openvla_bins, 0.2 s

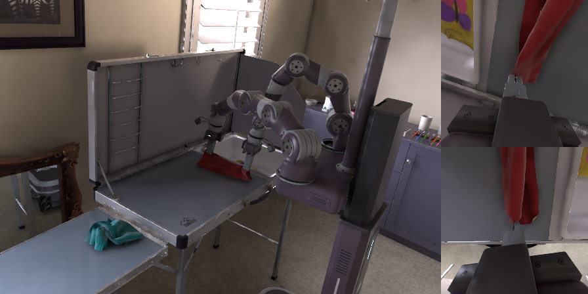R 117 87 1731, -24 89 40, 46 -26 85, 2. L -50 17 1856, -21 81 54, -48 40 -78, 2. Base. Camera 1580, 11 -92 -37

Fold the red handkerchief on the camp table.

126 131 126 128 128 129 9 121 132 120 125 127 127 4 128 128 128
